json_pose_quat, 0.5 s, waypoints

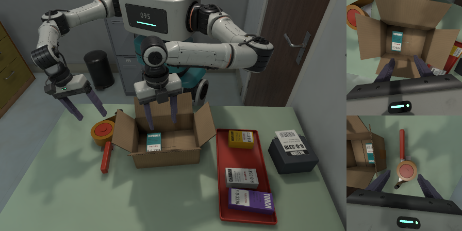R 529 -25 157, -11 22 -97, 43 -87 -24, 98. L 466 269 205, 1 0 -100, -77 63 -1, 68. Base. Camera 856 582 736, -58 -40 -71, -51 86 -6
{"right": {"position": [0.529, -0.025, 0.157], "rotation": [0.119, -0.967, -0.224, 0.028], "gripper": 0.098}, "left": {"position": [0.466, 0.269, 0.205], "rotation": [0.003, -0.428, 0.904, -0.002], "gripper": 0.068}, "base": [0.000, 0.000, 0.000]}

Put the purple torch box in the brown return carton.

{"left": {"position": [0.484, 0.473, 0.206], "rotation": [0.001, -0.659, 0.752, -0.001]}}
